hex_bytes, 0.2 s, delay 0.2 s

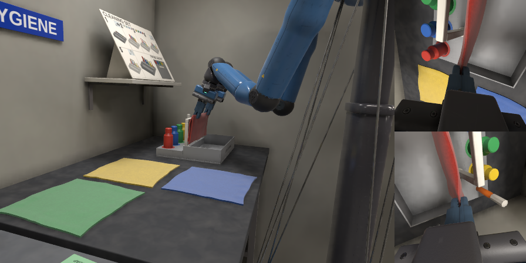R 57 121 1326, -34 94 10, -89 -35 28, 4. L 4 120 1150, -33 94 11, 89 35 -29, 4. Base. Camera 312, 1 17 99, 100 -4 0

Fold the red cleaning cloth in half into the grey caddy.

7F27FD80B800800800FFF8098057FF7F67F77FDFFF800800800
